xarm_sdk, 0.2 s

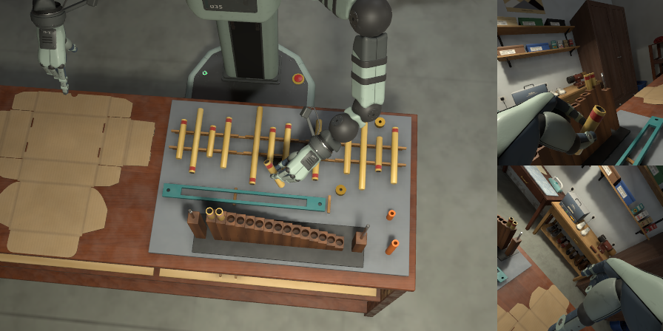R 489 -278 534, 0 0 -100, 100 0 0, 60, tips 13 -11 103, 13 88 104, 5 37 63, -9 34 56. L 568 157 203, 9 -69 -72, -89 27 -36, 6, tips 13 -26 104, 13 -51 105, 6 -38 53, -9 -35 47. Base. Camera 1064 211 1664, -33 -8 -94, -10 99 -5
right.set_servo_cartesian([488.5, -277.7, 534.2, -179.9, 0.0, 90.0])
right.set_gripper_position(635)
right.move_thumb(12.7, -10.6, 103.2)
right.move_index(12.8, 87.6, 104.3)
right.move_middle(5.1, 37.0, 62.5)
right.move_ring(-8.6, 33.6, 55.9)
left.set_servo_cartesian([567.6, 156.9, 203.4, -153.1, -36.4, -123.4])
left.set_gripper_position(64)
left.move_thumb(13.0, -25.5, 104.4)
left.move_index(13.0, -50.9, 105.3)
left.move_middle(5.8, -37.5, 52.8)
left.move_ring(-8.5, -35.4, 46.7)
base.move(0.0, 0.0, 0.0)

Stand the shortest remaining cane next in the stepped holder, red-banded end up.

right.set_servo_cartesian([488.5, -277.7, 534.2, -179.8, 0.0, 90.0])
right.set_gripper_position(633)
right.move_thumb(12.5, -10.3, 103.3)
right.move_index(12.7, 89.0, 104.2)
right.move_middle(5.1, 36.9, 62.4)
right.move_ring(-8.6, 33.6, 55.8)
left.set_servo_cartesian([595.5, 130.8, 228.4, -153.2, -48.8, -114.3])
left.set_gripper_position(0)
left.move_thumb(13.7, -33.9, 101.6)
left.move_index(14.9, -42.3, 102.2)
left.move_middle(5.8, -37.0, 53.4)
left.move_ring(-8.5, -35.4, 46.6)
base.move(-0.1, 0.2, 0.0)
